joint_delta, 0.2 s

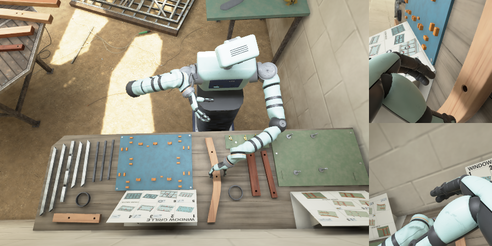R joints 75 90 -7 141 -114 72 -71, 375 -117 1271, 23 91 -35, 97 -25 -1, 81, tips 13 -10 103, 18 89 104, 3 90 105. L joints 84 27 -60 75 80 -57 -19, 634 -63 929, 55 3 -84, -5 100 0, 58, tips 12 -4 104, 20 -74 106, 5 -74 106. Torso joints 200. Base. Camera 768 -197 2136, -36 -4 -93, 1 100 -5

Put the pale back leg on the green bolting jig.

R501500499500500500500500 L484493495493483516492501t500500501i500500500m500500500 B500500500
